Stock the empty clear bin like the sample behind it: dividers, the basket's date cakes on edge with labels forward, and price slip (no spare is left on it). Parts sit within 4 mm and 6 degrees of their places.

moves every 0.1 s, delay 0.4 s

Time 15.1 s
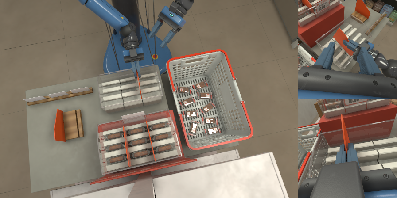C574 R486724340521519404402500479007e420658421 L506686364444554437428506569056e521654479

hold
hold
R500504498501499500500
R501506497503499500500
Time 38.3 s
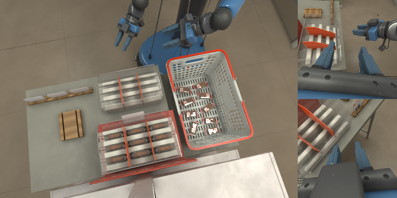C574 R463726379456559433416500555036e501659490 L514690369416554497500506600056e607658438

R500521500e500520500 L500521500e500520500
R500518500e500520501 L500518500e500520500
R500518500e500520501 L500518500e500520500
R500520501e500520500 L500520500e500520500
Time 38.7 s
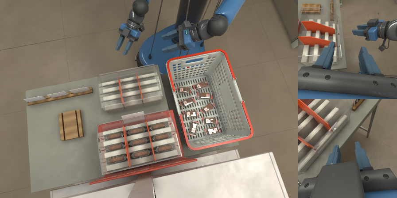C574 R463737379456559433416500555036e500668490 L514701369416554497500506600056e607667438

R500521500e500520500 L500521500e500520500
R500521500e500520500 L500520500e500520500
R500520500e500520500 L500520500e500520500
R500519500e500520501 L500519500e500520500
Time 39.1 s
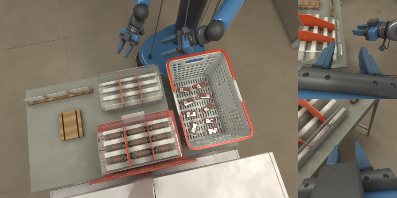C574 R463745379456559433416500555036e500674490 L514708369416554497500506600056e607674438

R500518500e500520501 L500518500e500520500
R500520500e500520500 L500519500e500520500
R500520500e500520500 L500520500e500520500
R500519500e500520501 L500519500e500520500
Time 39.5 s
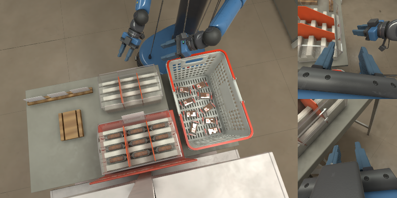C574 R463754379456559433416500555036e500683490 L514717369416554497500506600056e607683438

R500517500e500520502 L500517500e500520500
R500513500e500519503 L500513500e500519500
R500507500e500511502 L500507500e500512500
hold
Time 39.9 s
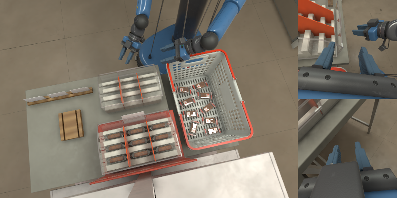C574 R463764379456559433416500555036e500695490 L514727369416554497500506600056e606694438

hold
hold
R500500500
hold
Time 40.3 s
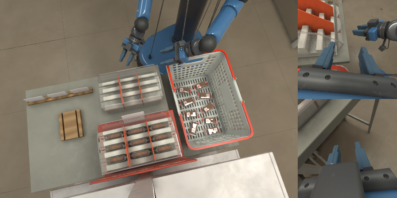C574 R463767379456559433416500555036e501700490 L514731369416554497500506600056e606699438

L502500499499502500500
L506500498496507499500
L509500496494511499500
L511499494492515499500
L512499493491516499500
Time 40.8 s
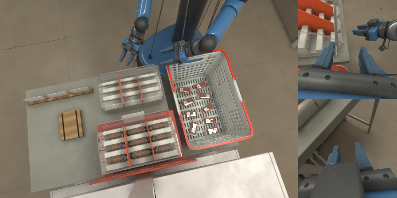C574 R463767379456559433416500555036e501700490 L514731369416554497500506600056e606699438

L513500494492517499500
L514501495492517499500
L514501494491516499500
L513503494491516499500
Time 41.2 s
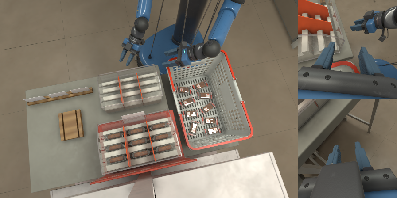C574 R463767379456559433416500555036e501700490 L519730366417556508521518596056e600701434

L513504495491516498500
L513504495491516498500
L513505495490516499500
L513507495490516499500
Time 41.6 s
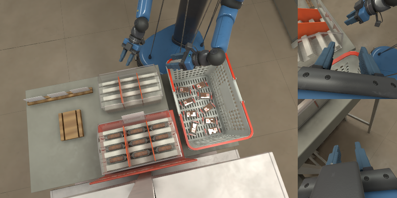C574 R463767379456559433416500555036e501700490 L526731364422559521545529584056e596702427

L512508495490515499500
L511508495489515499500
L510509496489515500500
L510510496489515500500
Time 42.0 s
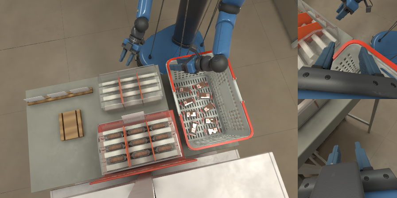C574 R463767379456559433416500555036e501700490 L531734362429564530564540565056e593703421

L509511497489515499500
L509511497489515500500
L509512497489515500500
L509512497489515500500
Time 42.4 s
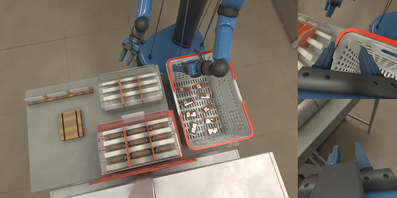C574 R463767379456559433416500555036e501700490 L536737360436569534576548545056e592703417

L508512497489515500500
L508512497489515500500
L508512497489515500500
L508513497489515500500
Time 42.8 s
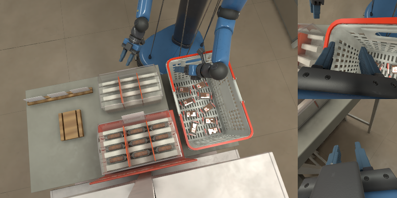C574 R463767379456559433416500555036e501700490 L540743358446576536584553514056e592703415

L508513497489516500500
L508512497490516500500
L509511497490515500500
L509511497490515500500
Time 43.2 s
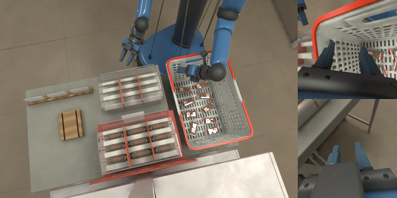C574 R463767379456559433416500555036e501700490 L543748357453581535584553489056e591703414

L509512497490515500500
L509511496490516500500
L509510496490516500500
L509510495490515500500
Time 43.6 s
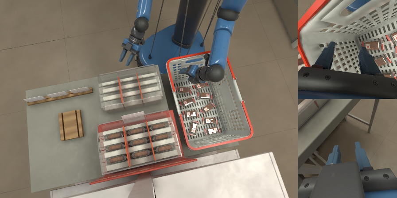C574 R463767379456559433416500555036e501700490 L547753356461586532578550461056e591703414

L509511495490515500500
L509510495490516501500
L508509496490516501500
L508510496490516500500
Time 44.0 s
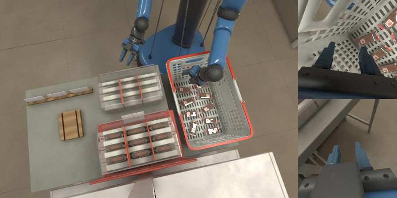C574 R463767379456559433416500555036e501700490 L552759354469591526563540434056e592703415

L508510496490516500500
L507509496490515500500
L507509496490515500500
L506510496490516500500
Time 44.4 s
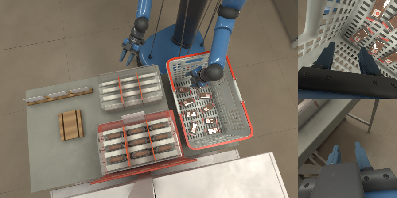C574 R463767379456559433416500555036e501700490 L555763352473594520546531417056e592703417

L506510496490516500500
L506510497490515500500
L505511498491514500500
L502514499493512499500
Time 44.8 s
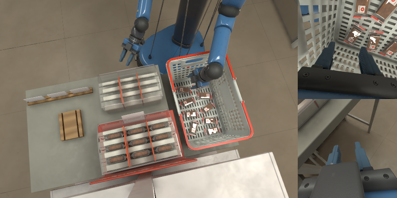C574 R463767379456559433416500555036e501700490 L558768350477597510521515403056e593703421

L499519499495507499500
L498517499497503500500
L499508500
L500502500
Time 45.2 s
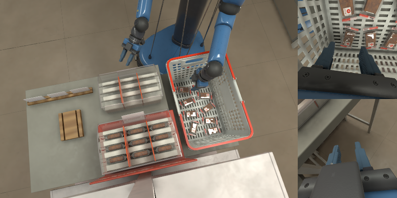C574 R463767379456559433416500555036e501700490 L560772349479598503502503400056e594703423

L500500500500500500500
hold
hold
hold
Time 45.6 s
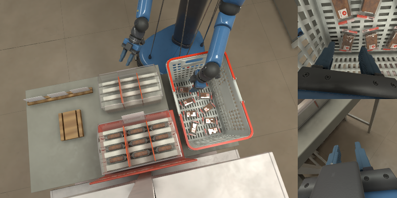C574 R463767379456559433416500555036e501700490 L560778349479598500497500400056e594703423

L499499500
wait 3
L498512499
L495524498
L494529498
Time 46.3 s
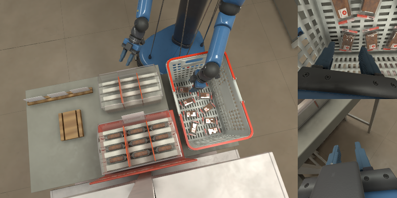C574 R463767379456559433416500555036e501700490 L560778349479598500497500400056e594703423

L495529499
L496524500
L496519501
L497515500
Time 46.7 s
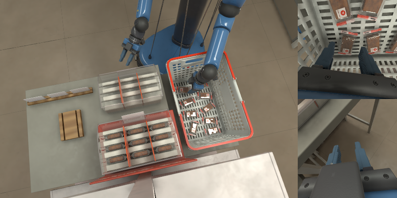C574 R463767379456559433416500555036e501700490 L558786348479598501497500400056e593703420

L498511500
L499506500
hold
hold
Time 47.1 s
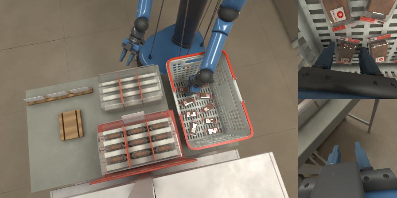C574 R463767379456559433416500555036e501700490 L556795348479598501497500400056e592703416

L500499500500500500478
hold
hold
hold
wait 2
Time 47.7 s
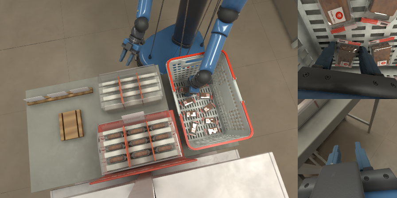C574 R463767379456559433416500555036e501700490 L556797348479598500497500400056e592703415

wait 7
R505492497503496499500 L500494500
R510484492506491497500 L500487500
R512476488509488496500 L500482500
R513471486510486495500 L500479500
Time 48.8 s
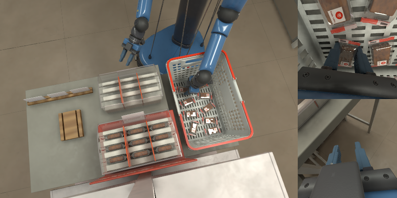C574 R463767379456559433416500555036e501700490 L556797348479598500497500400034e592703415

R514470485510485494500 L500476499497502499500
R515472486510485494500 L499475497494503498500
R515474487510485495500 L499478496493504498500
R515476488510484495500 L499480495492504498500
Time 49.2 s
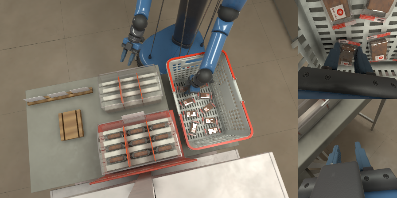C574 R466761376466567434411499545036e501700490 L556792348479598500497500400034e592703417

R514478489510485494500 L499481495492504497500
R514479489510485494500 L498482495492505497500
R514480488510485495500 L498482495492505498500
R514481487510485495500 L498482495492504498500
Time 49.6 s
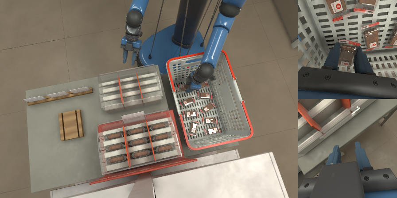C574 R473748370486578439403501524036e501702483 L556782347482598494493492401034e595703422

R516481486509484495500 L498482495492504498500
R517481484508484495500 L499482495491504497500
R519481482508484495500 L499481494491504497500
R521482480506483494500 L498481495492504498500
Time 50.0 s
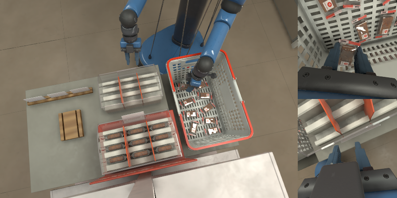C574 R479739365506587451400507501036e498703469 L555774345485597483485481403034e597702426

R523482479504483494500 L498481495492504498500
R525483480503483494500 L498481494492505497500
R527484480501482494500 L498482494492505497500
R528486481500482494500 L498482495492504498500
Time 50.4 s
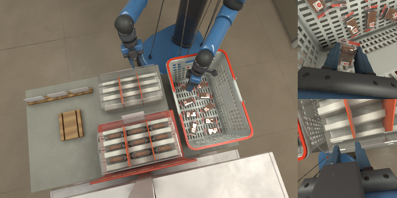C574 R487731358522591466404516478036e493702451 L554766342488595471478469407034e600702429

R528488483500483494500 L498481495491504498500
R528490485499483495500 L498481495491504497500
R526493485499482495500 L498482495492504497500
R525495486499482495500 L498482495492504498500
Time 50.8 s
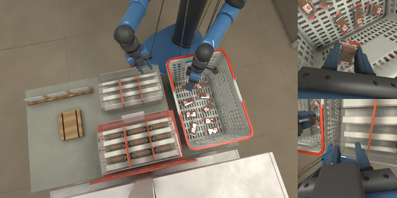C574 R500722348540589480417526451036e490697432 L553756340489591459470458415034e602701432

R522497487500483495500 L498481495492505498500
R520499487500482495500 L498481495491505497500
R519499486500482496500 L497481495491504497500
R518500486501482496500 L497481496492504498500
